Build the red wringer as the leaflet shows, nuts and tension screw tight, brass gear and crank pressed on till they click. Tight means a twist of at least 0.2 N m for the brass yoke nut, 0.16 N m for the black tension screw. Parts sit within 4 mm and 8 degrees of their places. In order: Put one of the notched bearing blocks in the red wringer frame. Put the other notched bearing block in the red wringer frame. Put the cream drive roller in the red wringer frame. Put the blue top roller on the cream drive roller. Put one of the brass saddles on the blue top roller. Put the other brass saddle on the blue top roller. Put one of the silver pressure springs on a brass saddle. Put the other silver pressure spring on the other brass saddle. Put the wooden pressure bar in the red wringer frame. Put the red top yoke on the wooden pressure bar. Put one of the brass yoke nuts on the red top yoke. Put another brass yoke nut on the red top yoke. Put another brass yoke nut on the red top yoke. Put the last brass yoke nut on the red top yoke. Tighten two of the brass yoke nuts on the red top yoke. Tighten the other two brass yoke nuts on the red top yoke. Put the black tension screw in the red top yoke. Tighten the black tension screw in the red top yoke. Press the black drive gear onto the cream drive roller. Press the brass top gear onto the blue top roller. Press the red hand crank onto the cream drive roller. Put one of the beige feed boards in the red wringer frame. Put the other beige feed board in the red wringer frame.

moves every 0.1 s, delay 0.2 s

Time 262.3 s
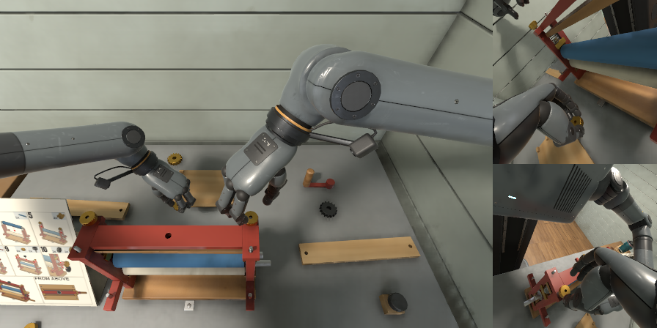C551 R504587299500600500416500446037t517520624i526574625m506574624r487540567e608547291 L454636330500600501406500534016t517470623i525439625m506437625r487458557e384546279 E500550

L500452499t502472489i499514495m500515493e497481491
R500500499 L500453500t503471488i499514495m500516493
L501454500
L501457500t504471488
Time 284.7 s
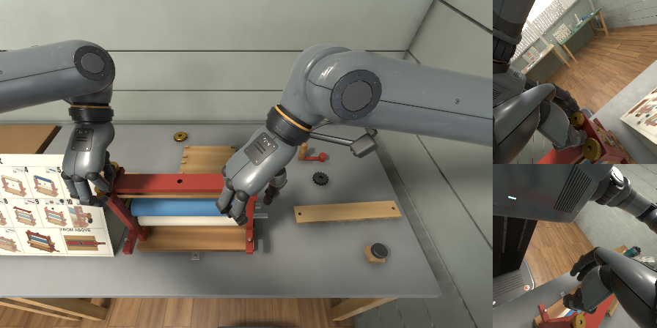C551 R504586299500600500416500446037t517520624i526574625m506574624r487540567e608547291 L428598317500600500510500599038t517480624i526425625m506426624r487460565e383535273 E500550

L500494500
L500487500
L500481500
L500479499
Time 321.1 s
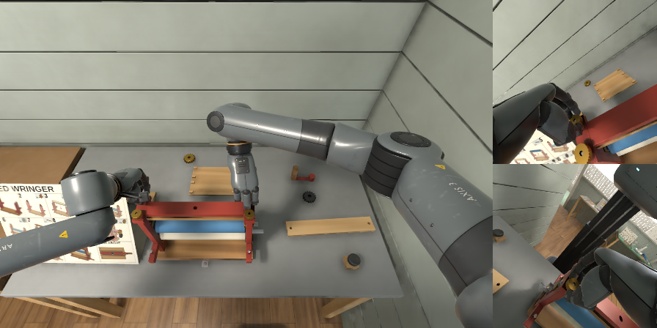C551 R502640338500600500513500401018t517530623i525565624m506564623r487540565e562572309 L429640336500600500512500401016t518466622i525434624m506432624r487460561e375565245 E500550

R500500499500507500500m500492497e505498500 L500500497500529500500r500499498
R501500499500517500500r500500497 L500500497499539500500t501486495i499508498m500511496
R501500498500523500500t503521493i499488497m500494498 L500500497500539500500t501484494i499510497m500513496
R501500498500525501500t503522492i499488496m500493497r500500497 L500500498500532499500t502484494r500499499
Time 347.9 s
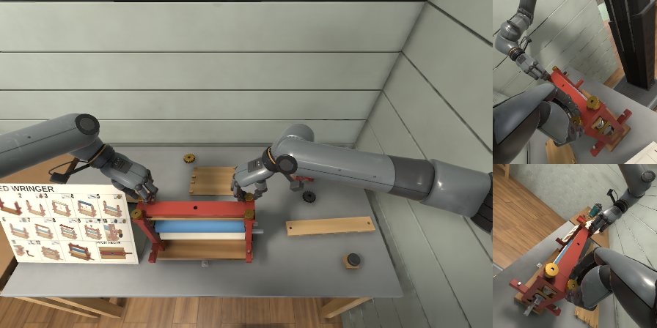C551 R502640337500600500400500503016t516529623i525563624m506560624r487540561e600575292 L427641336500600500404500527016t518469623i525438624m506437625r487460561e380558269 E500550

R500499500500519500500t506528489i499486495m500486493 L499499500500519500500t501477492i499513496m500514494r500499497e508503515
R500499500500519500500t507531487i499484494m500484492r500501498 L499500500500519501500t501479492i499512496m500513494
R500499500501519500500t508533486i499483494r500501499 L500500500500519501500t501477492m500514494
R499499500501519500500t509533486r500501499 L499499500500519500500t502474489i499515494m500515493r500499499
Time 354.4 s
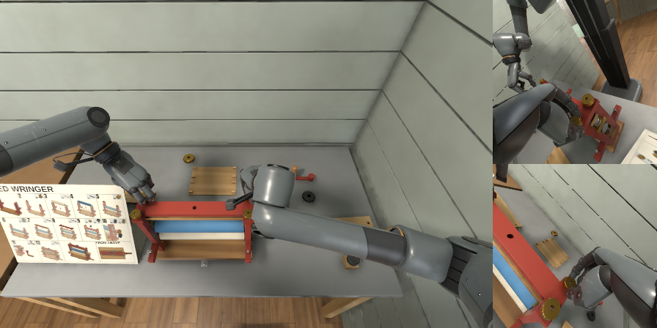C551 R503640338501600500473500596007t517532622i525565625m506546618r486543556e592600278 L426641336499600500414499552016t517470623i525440624m506436625r487460561e382561275 E500550

L497500500499520500500t502471488i499514495m500516493
L497500500500521500500t502468486i499515494m500517492r500499498
L497500500500521500500
L497500500500520500500t500469487m500517492r500499499
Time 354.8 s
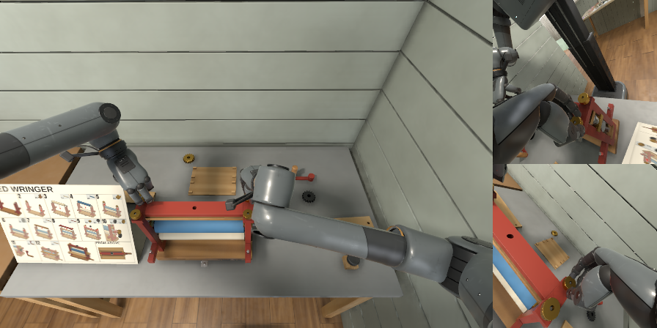C551 R503640338501600500473500596007t517532622i525564624m506546618r486543556e592600278 L426641336500600499430500571015t519470623i525440624m506437624r487460559e385562279 E500550

L498500500500520500500r500499499e507499509
L499500501500521500500
L500500501500521500500
L500500501500520500500t497471487i499511496m500518492r500499499
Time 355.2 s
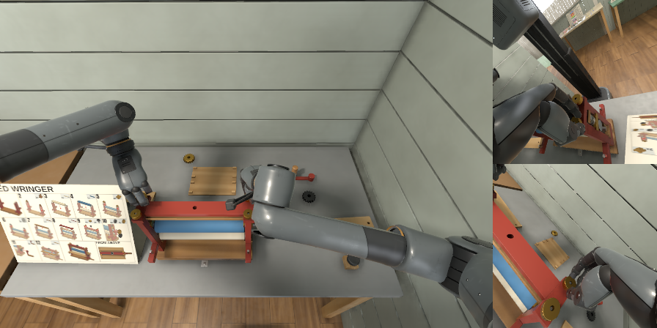C551 R503640338501600500473500596007t517532622i525564624m506546618r486543556e592600278 L426641336500600499459500591011t520468623i524443623m506437624r487458557e389564285 E500550

Rt514531486i498478491 L500500501500520499500
L500500501501521499500
Rt504531486i498482494 L501500501501520500500t494473488m500518491
R491499498 L503499500500512500500
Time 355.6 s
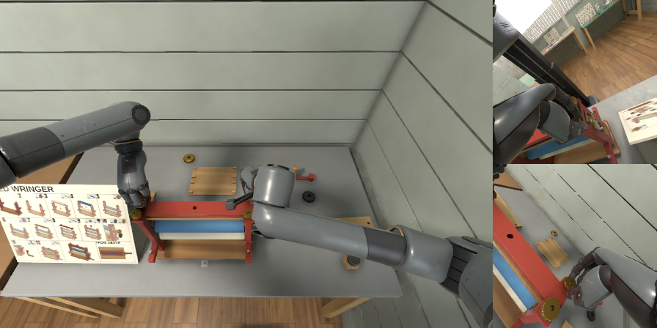C551 R503640338501600500473500596007t517532622i525564624m506546618r486543556e592600278 L425641336500600499484501599009t523466622i524444623m506437625r486457556e392564287 E500550

L505499500t495476488i500504498m500519490
hold
Rt508533486i498478493m500497500 L505499499501501499500
Lt493476488i500502499
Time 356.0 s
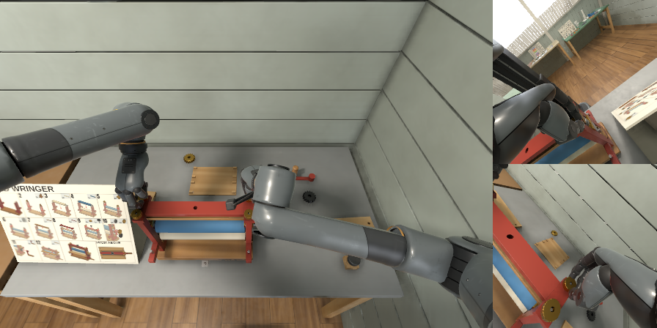C551 R504640338501600500473500596005t512534622i525564625m506545617r486543556e593600277 L425641337499600499502501600004t521463622i524449621m506437624r486457556e393565288 E500550

hold
Rt507525491i499484495m500498499 Lt494482492m500515493
Rt503509497i500495498m500500499 Lt498494498i500501500m500505498
Rt500500499i500501500m500501500 Lt500501500i500499500m500499500
Rt500499499i500502500m500502500 Lt500501500
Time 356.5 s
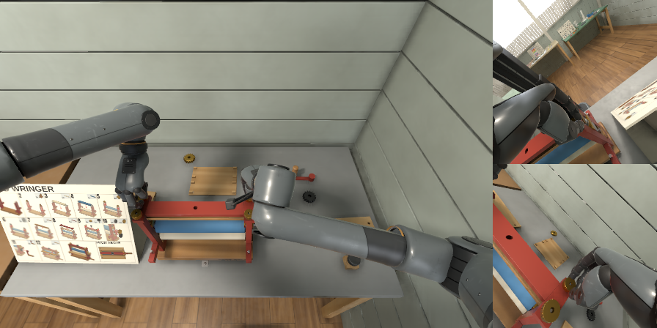C551 R504640338501600500474500596004t511533622i525563625m506545618r486543556e593600278 L425641337499600499503501600005t521464622i524448621m506437624r486457556e393565288 E500550

Rt500499500i500502500m500503501 L504499500t499501500i500498500m500499500
Rt501499499i500503499m500504501 Lt499502500i500497500m500498500
Rt502496500i501505500m500512504r500499502 L504499499t498507500i501492501m500495500r500501502
Rt505490501i501509500m500524507r500499505 Lt496514501i502482502m500490499r500501505
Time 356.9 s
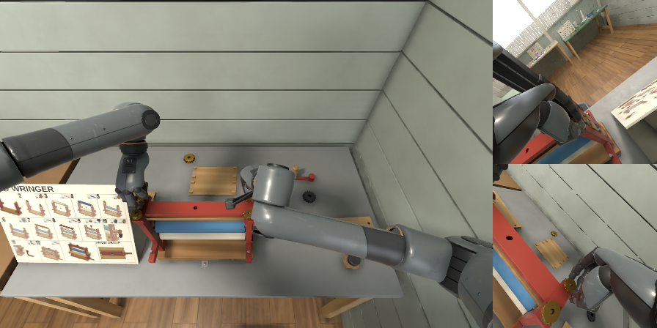C551 R503640338501600500473500596009t510530622i525566625m506544616r486543556e593600278 L425641337499600500503500600009t523466622i524447621m506434625r486457556e393564288 E500550

Rt506488502m500528508r500497506 Lt494515501i502478503m500489499r500503507
Rt505493502i500503500m500538509r500498506 Lt496508501i502482502m500489500r500502507
Rt502498501m500536507r500499505 Li500495501m500490501r500501505
Rm500510502r500500504 Li500502501m500491502r500500504
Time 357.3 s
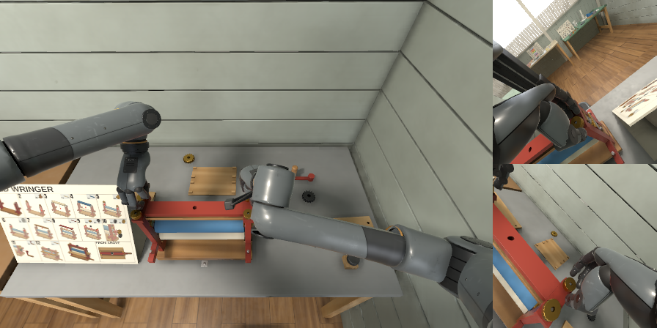C550 R502639338500600500473500596031t515521623i526574625m506562621r487540561e592600278 L426640337499600500504500600034t518479623i526428624m506429623r487460562e393564289 E500550

Rm500494500 L497502498m500491502
Rt500501500m500488500 Li500502500
Rm500492500
R499498499m500496500
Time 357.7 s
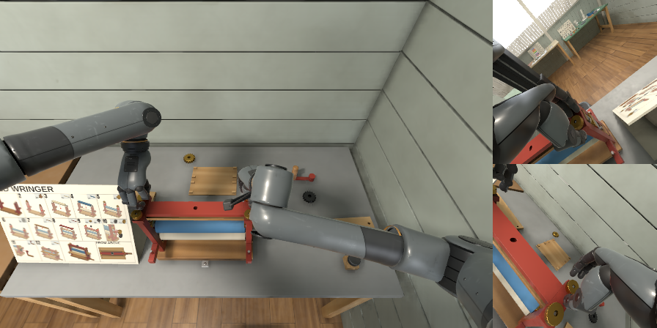C551 R502640337500600500472500596039t517520624i526573625m506579625r487540566e592600278 L427640337500600500503500600037t517480623i526427625m506426624r487460566e394564288 E500550

L498501497m500492502
R499495499 L498497497
R500491499e502495504 L498493497
R500490499 L499491498m500496501
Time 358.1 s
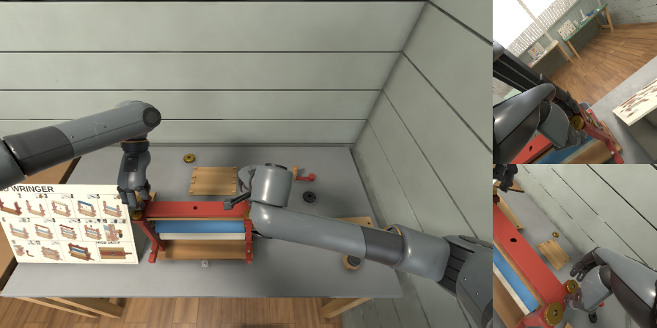C551 R502639337500600500472500596036t517521624i526573625m506573625r487540566e592600278 L427639337500600499503501600038t517480623i526427625m506423625r487460567e394564288 E500550

R500491500 L500492499m500499500
R500496500500501500500 Lm500506499
R500501500500500500500 L501501500500498500500m500508499
R501504500500495500500 L501502500500490500500m500507499e499497500
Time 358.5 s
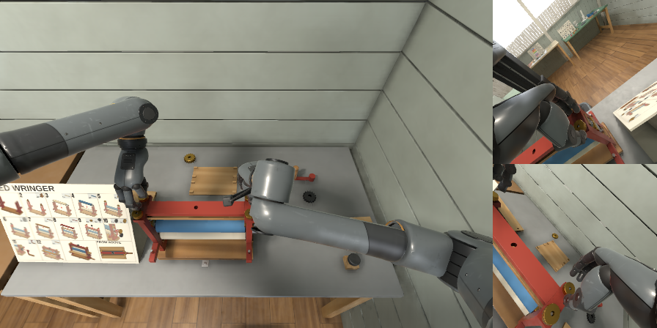C550 R502636338500600500472500596036t517521624i526573625m506573625r487540566e593598280 L426636337500600500503500600040t517480623i526427625m506419626r487460567e393563288 E500550

R501504500500489500500 L500502500500480500500
R500504499500486500500 L499501499500468500500
R500504499500486500500 L499502498500459499500m500501500
R499505500500492501500 L498501499500455499500
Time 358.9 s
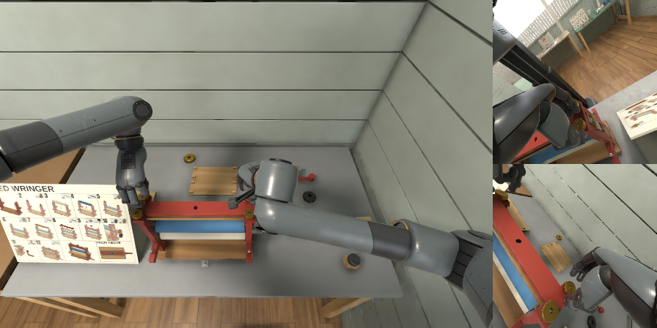C551 R502637337501600500460500591036t517521624i526573625m506573625r487540566e595597279 L427637336499600500474500597036t517480623i526427625m506427624r487460567e391562286 E500550

R499505500 L499502499500456499500
R500504499 L500502499500464499500e485491479
R500501499500500500500 L500502500500474499500
R501500500 L500504500501486500500
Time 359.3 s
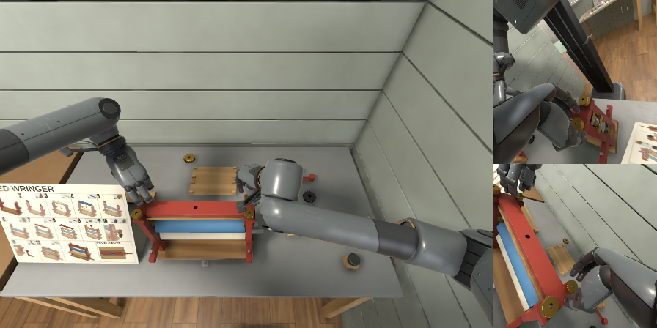C551 R502639337500600500453500588036t517521624i526573625m506573625r487540566e597596279 L427638336500600499426500567036t517480623i526427625m506427624r487460567e386561279 E500550

L501507499
hold
L500502500
hold
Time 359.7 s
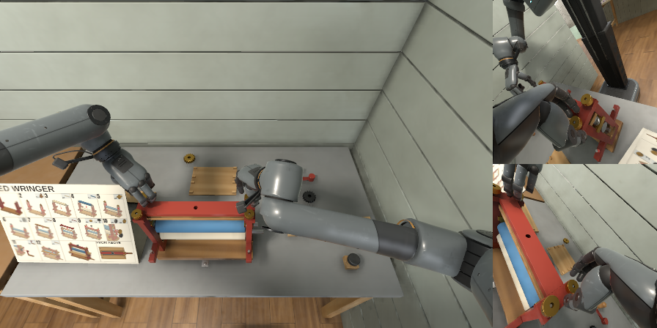C551 R502640337500600500453500588036t517521624i526573625m506573625r487540566e597596279 L427641336500600500415500553036t517480623i526427625m506428624r487460567e383560275 E500550

hold
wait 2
L502499500
L503499500
hold
